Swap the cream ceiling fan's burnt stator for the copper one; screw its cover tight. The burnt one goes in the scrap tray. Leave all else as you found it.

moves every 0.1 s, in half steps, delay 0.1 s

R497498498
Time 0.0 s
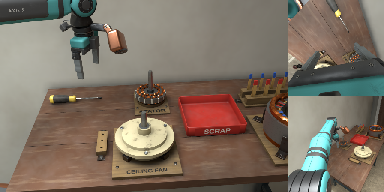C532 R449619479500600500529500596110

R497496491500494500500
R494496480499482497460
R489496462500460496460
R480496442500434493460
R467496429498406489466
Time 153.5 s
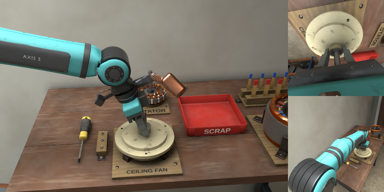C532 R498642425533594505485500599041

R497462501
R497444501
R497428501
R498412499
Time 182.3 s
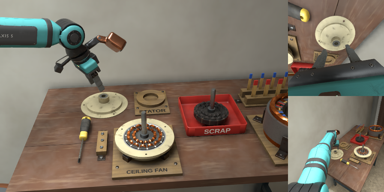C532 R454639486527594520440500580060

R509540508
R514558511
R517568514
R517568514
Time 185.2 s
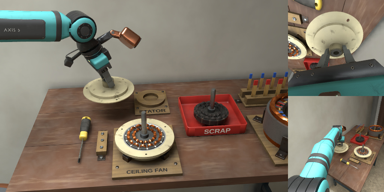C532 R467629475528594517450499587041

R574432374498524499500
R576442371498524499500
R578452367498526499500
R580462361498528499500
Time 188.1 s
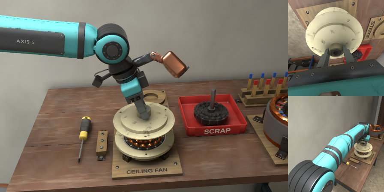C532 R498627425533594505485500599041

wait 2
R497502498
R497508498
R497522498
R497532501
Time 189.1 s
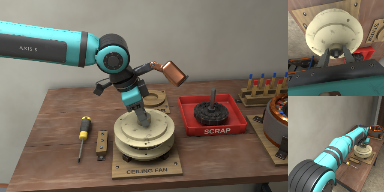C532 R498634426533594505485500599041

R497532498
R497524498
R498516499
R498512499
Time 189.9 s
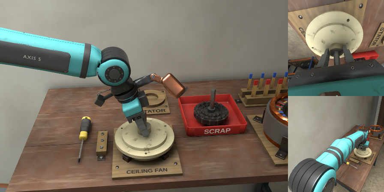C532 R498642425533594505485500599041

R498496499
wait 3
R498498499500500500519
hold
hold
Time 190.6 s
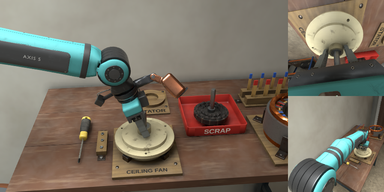C532 R498642425533594505485500599060

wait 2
R496494500
R493490500
R488474500
R482458498
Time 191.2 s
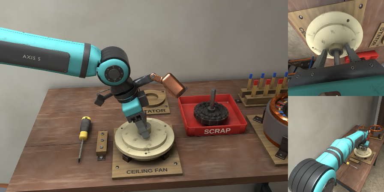C532 R497642425533594505485500599060

R476436496
R472422496
R470430495503508502500
R469448497506518506461
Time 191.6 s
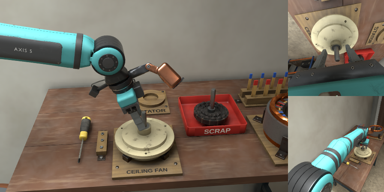C532 R494633425533594505485500599060

R456472495510542514500
R436488492515566524500
R411506490518590531500
R392528487518606535500
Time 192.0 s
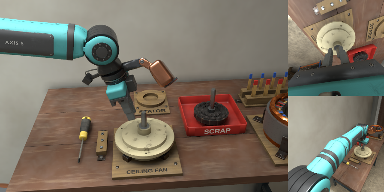C532 R487628424527596504509494599021

R386556489512608536500
R395580489509602534500
R416598491505586529500
R436606492502568523500
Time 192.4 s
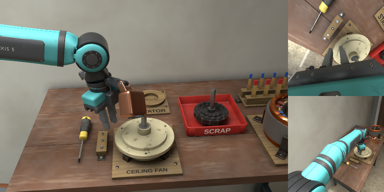C532 R471637422510600501562493578021

R458600495499546516500
R475586498498528511500
R488562500
R493542500
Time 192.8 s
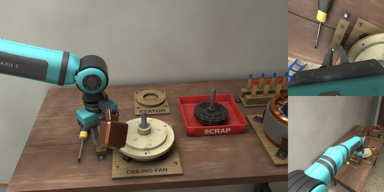C532 R464652422501600500581500559021

R497524501
hold
hold
R498500499500500500479
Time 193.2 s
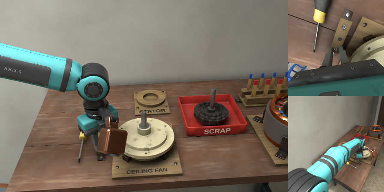C532 R464657422500600499581500558021

hold
hold
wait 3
R498494499
R498488499
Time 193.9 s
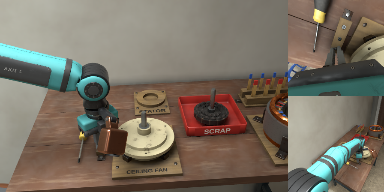C532 R464657422500600500581500558010

R498476499
R498466499
R501462498501502498500
R503460495500504500500
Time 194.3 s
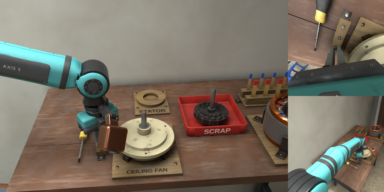C532 R464654422500600499581500558010

R515446488500510500500
R529430481500518500500
R552416467500526500500
R571410456500534500500
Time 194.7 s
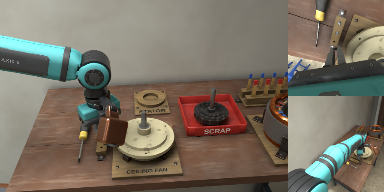C532 R467645420500600500585500553010

R593422441500540500500
R607440431500546500500
R613474428500548500500
R612504429500548500500
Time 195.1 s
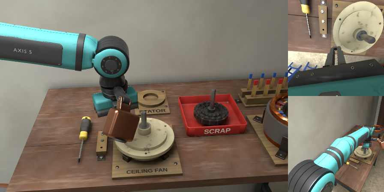C532 R481634411500600500594500534010

R597528439498542499500
R575540451498536499500
R547536468498524499500
R524526482500516500500
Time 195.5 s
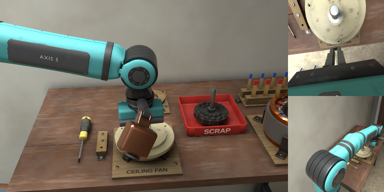C532 R496638402500600500599500511010

R510514492
hold
hold
hold
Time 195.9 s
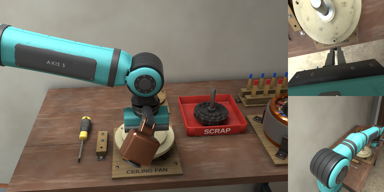C532 R499641400499600500600501507010

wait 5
R497498501
R497500505
R496502509499500497500
R495504511
R494506513
R494506513
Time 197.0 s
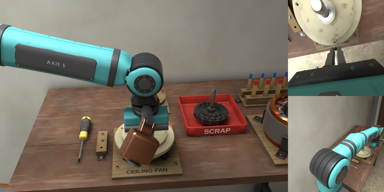C532 R499641402500600500600500507010

R496506514
R497506512
R497508508
R497510505
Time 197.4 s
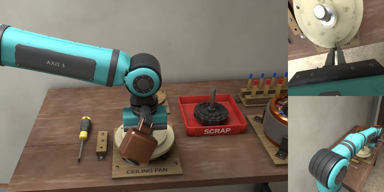C532 R498643404501600500600500507010

R497508501
R497508501
R498506499
R498506499
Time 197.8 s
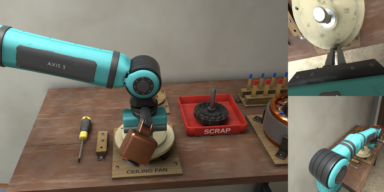C532 R498644404501600500600499507010

hold
R500500500
hold
hold
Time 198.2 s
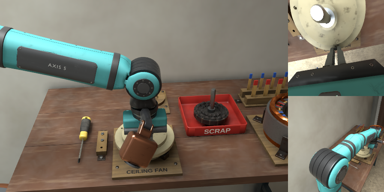C532 R498645404501600500600499507010

R497500501
hold
R497502501
R498502499
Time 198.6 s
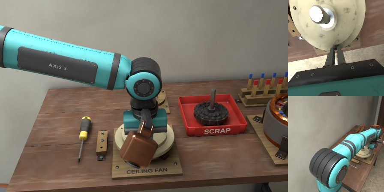C532 R498646404501600500600500507010

R498504499
R498504499
hold
hold
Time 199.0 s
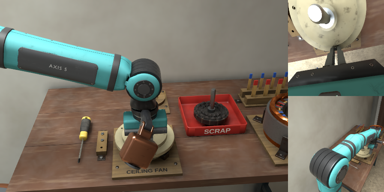C532 R498647404500600500600500507010

R498498499500500500511
hold
hold
R498496499
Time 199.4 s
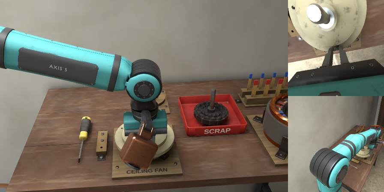C532 R498647404500600500600500507021

R498492499
R498484499
R497476501
R494468501500494500500
R490464505500486500500
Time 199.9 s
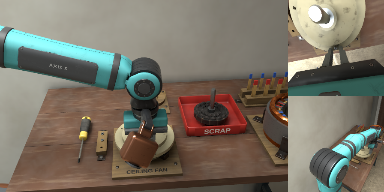C532 R498645404500600500600500507021

R479454515500464500500
R463442528500436500500
R445438541500408500500
R433442549500386500500
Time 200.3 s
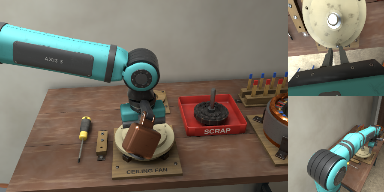C532 R496639406500600499598500522021

R425460557502372501500
R422476559502362501500
R419496562502358501500
R417510563503356499500
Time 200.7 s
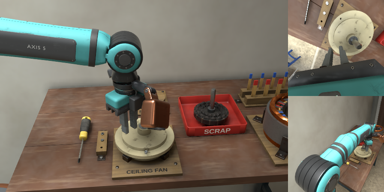C532 R485632414500600500564500576021

R418528561503358499500
R419546560503360499500
R427568555500372500500
R435588549500388500500
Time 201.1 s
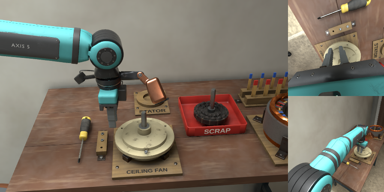C532 R473635424500600500492500600021

R451594535500418500500
R469590523502448501500
R484572511502474501500
R492554505
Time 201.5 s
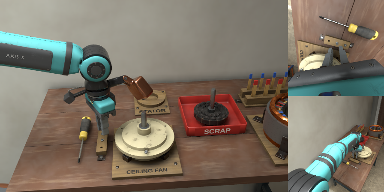C532 R464649431500600499443501582021

R496534502
R497518501
R498506499501500498500
R498502499501500498479
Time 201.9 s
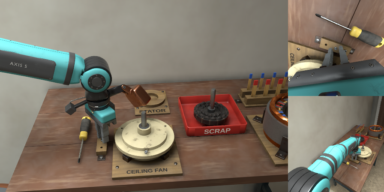C532 R464656431500600500440500580021

hold
hold
hold
hold
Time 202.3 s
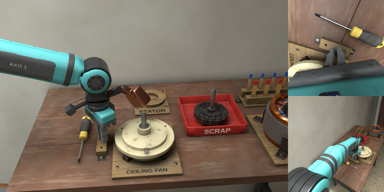C532 R464657431500600500439500580009

hold
R497494501
R497488501
R497476501
R498466499
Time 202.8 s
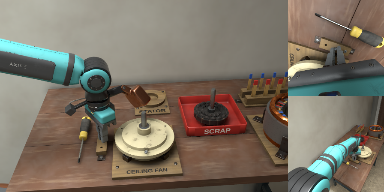C532 R464656431500600500439500580009

R501462498
R506458499
R518444502
R534426506
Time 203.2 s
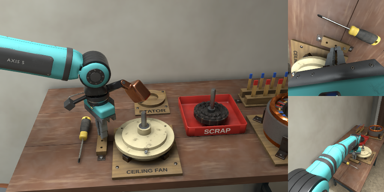C532 R464651431500600500440500580009

R563406510500502500500
R588396511
R612404515500504500500
R630420517500504500500
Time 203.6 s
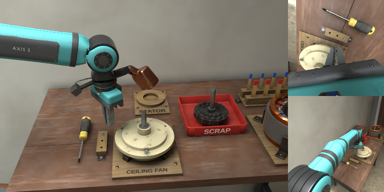C532 R472639432500600500440500580009

R642448520500506500500
R649474520
R649506520500506500500
R643532518
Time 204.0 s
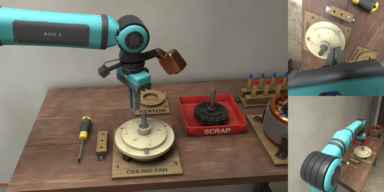C532 R493629436500600500442499582009

R619552515
R592560512
R558552506499502497500
R531536503
